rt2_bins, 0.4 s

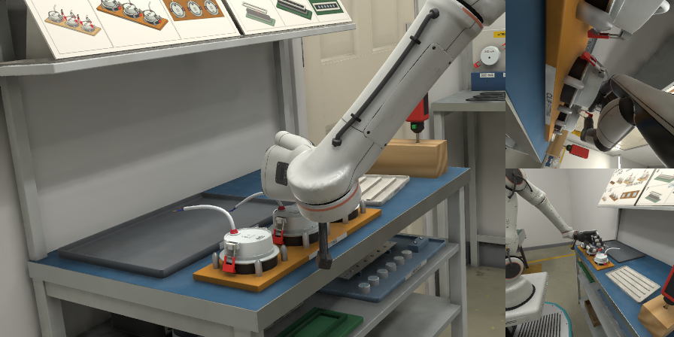R 541 95 82, 22 -95 -23, 97 21 8, 6, tips 24 47 155, 26 83 156, 9 64 89, -15 61 79, -31 59 72. Base. Camera -223 966 372, 72 -66 -22, -69 -72 -9

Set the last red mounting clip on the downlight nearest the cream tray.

0 128 128 128 128 128 128 230 128 126 128 127 133 128 128 127 134 128 127 130 127 128 129 128 128 128
